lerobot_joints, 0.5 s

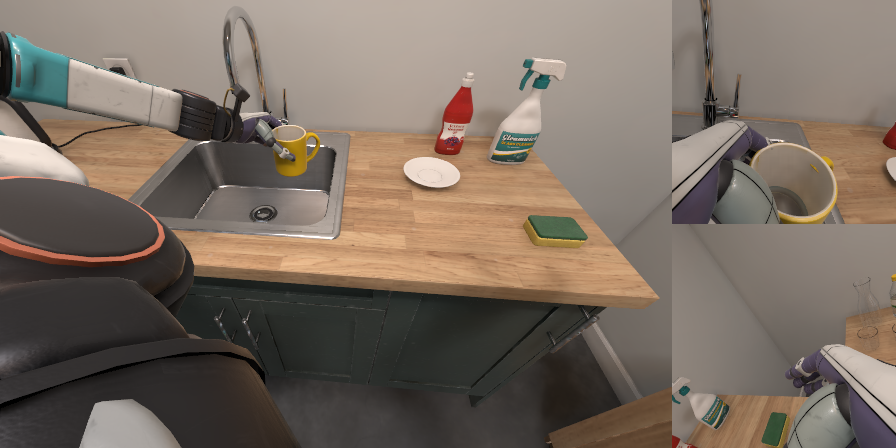R joints 86 42 -62 137 -138 91 -28, 491 -28 331, 52 74 -42, 76 -63 -18, 93, tips 15 -10 122, 21 103 119, 4 105 123, -13 105 119, -28 101 98. L joints 51 115 -80 107 12 0 148, 397 589 122, 60 -44 -67, -59 -81 0, 74, tips 15 -2 123, 21 -94 122, 3 -87 123, -13 -86 120, -28 -86 105. Torso joints 434. Camera 95 64 437, 47 55 -69, 77 -64 0
{"right_j1.pos": 86.5, "right_j2.pos": 42.3, "right_j3.pos": -62.4, "right_j4.pos": 136.6, "right_j5.pos": -138.0, "right_j6.pos": 91.3, "right_j7.pos": -28.2, "right_grip.pos": 100, "right_thumb_x.pos": 14.8, "right_thumb_y.pos": -9.7, "right_thumb_z.pos": 122.0, "right_index_x.pos": 21.3, "right_index_y.pos": 103.4, "right_index_z.pos": 119.1, "right_middle_x.pos": 3.9, "right_middle_y.pos": 105.1, "right_middle_z.pos": 122.9, "right_ring_x.pos": -12.6, "right_ring_y.pos": 105.4, "right_ring_z.pos": 119.5, "right_little_x.pos": -28.4, "right_little_y.pos": 101.5, "right_little_z.pos": 98.4, "left_j1.pos": 50.8, "left_j2.pos": 115.1, "left_j3.pos": -80.3, "left_j4.pos": 106.8, "left_j5.pos": 12.4, "left_j6.pos": 0.1, "left_j7.pos": 148.4, "left_grip.pos": 79, "left_thumb_x.pos": 14.8, "left_thumb_y.pos": -2.0, "left_thumb_z.pos": 123.1, "left_index_x.pos": 20.6, "left_index_y.pos": -93.8, "left_index_z.pos": 121.8, "left_middle_x.pos": 3.4, "left_middle_y.pos": -87.3, "left_middle_z.pos": 122.9, "left_ring_x.pos": -12.6, "left_ring_y.pos": -86.1, "left_ring_z.pos": 119.5, "left_little_x.pos": -27.8, "left_little_y.pos": -85.9, "left_little_z.pos": 105.3, "t1.pos": 434.0}

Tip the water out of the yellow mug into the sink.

{"right_j1.pos": 86.5, "right_j2.pos": 42.3, "right_j3.pos": -62.4, "right_j4.pos": 136.6, "right_j5.pos": -138.0, "right_j6.pos": 91.4, "right_j7.pos": -28.1, "right_grip.pos": 100, "right_thumb_x.pos": 14.8, "right_thumb_y.pos": -9.7, "right_thumb_z.pos": 122.0, "right_index_x.pos": 21.3, "right_index_y.pos": 103.4, "right_index_z.pos": 119.1, "right_middle_x.pos": 3.9, "right_middle_y.pos": 105.1, "right_middle_z.pos": 122.9, "right_ring_x.pos": -12.6, "right_ring_y.pos": 105.3, "right_ring_z.pos": 119.5, "right_little_x.pos": -28.4, "right_little_y.pos": 101.5, "right_little_z.pos": 98.4, "left_j1.pos": 51.3, "left_j2.pos": 115.6, "left_j3.pos": -81.3, "left_j4.pos": 105.4, "left_j5.pos": 12.7, "left_j6.pos": 1.8, "left_j7.pos": 148.0, "left_grip.pos": 62, "left_thumb_x.pos": 17.8, "left_thumb_y.pos": -46.4, "left_thumb_z.pos": 113.5, "left_index_x.pos": 20.6, "left_index_y.pos": -77.9, "left_index_z.pos": 123.9, "left_middle_x.pos": 4.1, "left_middle_y.pos": -69.3, "left_middle_z.pos": 120.0, "left_ring_x.pos": -12.4, "left_ring_y.pos": -82.3, "left_ring_z.pos": 119.5, "left_little_x.pos": -27.8, "left_little_y.pos": -86.6, "left_little_z.pos": 105.0, "t1.pos": 434.1}
